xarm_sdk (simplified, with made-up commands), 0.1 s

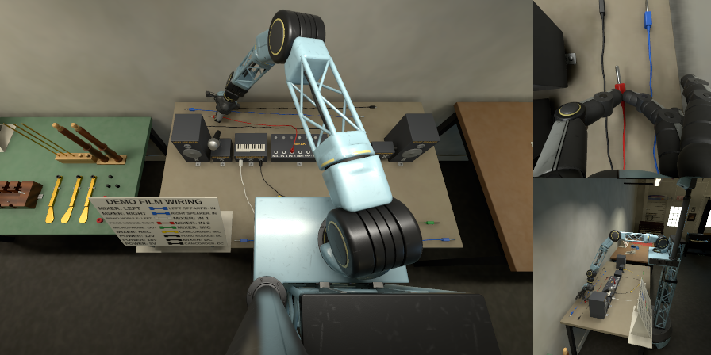R 758 460 62, 8 48 -88, 99 -15 1, 0, tips 0 -11 172, 30 96 176, 0 10 176, -30 94 176. Base. Head 0 69. Camera -5 204 1114, 36 0 -93, 0 -100 0
arm.set_servo_cartesian([757.9, 460.3, 61.9, 179.5, -28.9, 81.5])
arm.set_gripper_position(0)
arm.move_thumb(0.0, -11.3, 172.2)
arm.move_index(30.3, 96.4, 176.2)
arm.move_middle(0.0, 10.3, 175.9)
arm.move_ring(-30.3, 94.1, 176.3)
base.move(0.0, 0.0, 0.0)
head.move(0.0, 68.8)

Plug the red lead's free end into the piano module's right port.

arm.set_servo_cartesian([763.7, 457.5, 46.7, 179.6, -29.4, 86.0])
arm.move_thumb(0.0, -2.3, 169.2)
arm.move_index(30.3, 95.7, 176.9)
arm.move_middle(0.0, -7.7, 167.9)
arm.move_ring(-30.3, 94.3, 176.2)
base.move(-0.1, 0.0, 0.0)
head.move(0.0, 68.6)
